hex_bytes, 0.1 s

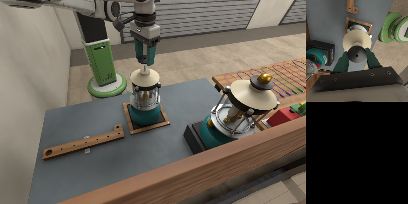R -20 288 476, 0 100 0, -69 0 72, 51. Base. Camera 637, 3 75 67, 100 -4 0

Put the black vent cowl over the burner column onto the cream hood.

7FD80983980080080081A800800800
